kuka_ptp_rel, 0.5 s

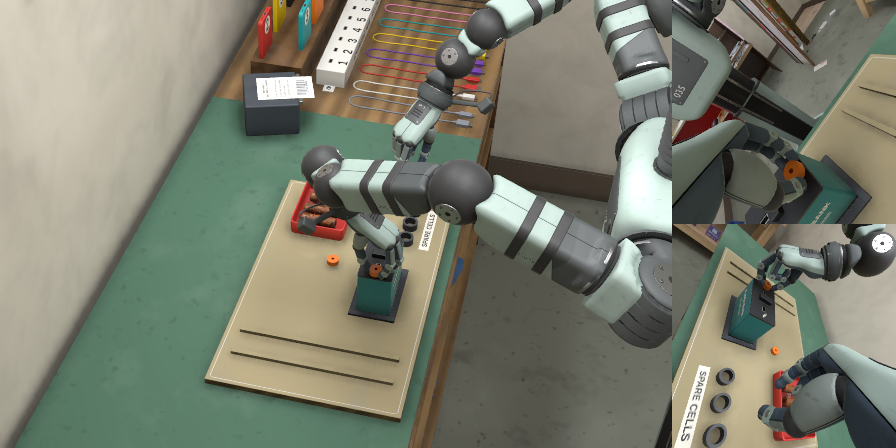R joints 148 48 26 118 22 -19 -75, 463 -197 998, -1 0 -100, 58 81 0, 13, tips 12 22 104, 13 57 106, 6 37 62, -8 34 55. L joints 114 -9 18 55 -38 -97 -128, 482 44 964, 0 -2 -100, 99 -11 1, 15, tips 12 -26 104, 21 -53 105, 5 -54 104, -8 -36 47. Torso joints 721. Base. Camera 265 1357 2236, 16 -73 -66, -97 -23 2

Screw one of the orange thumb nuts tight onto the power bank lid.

R: PTP_REL {A1 -0.06, A2 -0.13, A3 0.10, A4 -0.04, A5 0.00, A6 0.00, A7 0.12}
R: GRIP(12.1)
L: PTP_REL {A1 1.92, A2 -11.35, A3 -13.75, A4 -1.79, A5 -18.20, A6 -1.49, A7 -15.48}
L: GRIP(0.4)
L: SET_thumb({thumb_x 0.9, thumb_y 1.4, thumb_z 0.7})
L: SET_middle({middle_x 0.0, middle_y 1.3, middle_z 0.5})
